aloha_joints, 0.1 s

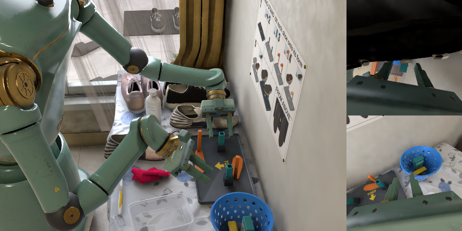R joints 43 24 -48 116 14 -101 92, 615 -153 157, 80 -15 -58, -18 -98 1, 28. L joints 57 8 -5 47 105 -96 113, 663 114 70, 14 -89 -43, 99 15 0, 55. Torso joints 88. Base. Camera 587 -969 1028, -6 77 -63, 100 8 0
[0.990, 0.145, -0.081, 0.823, 1.825, -1.674, 1.965, 0.50, 0.757, 0.414, -0.844, 2.017, 0.246, -1.758, 1.604, 0.26, 0.088, 0.000, 0.000, 0.000]

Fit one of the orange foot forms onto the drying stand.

[0.925, 0.208, -0.079, 1.014, 1.893, -1.749, 2.094, 0.50, 0.844, 0.406, -0.843, 1.975, 0.442, -1.781, 1.422, 0.26, 0.088, 0.000, 0.000, 0.000]
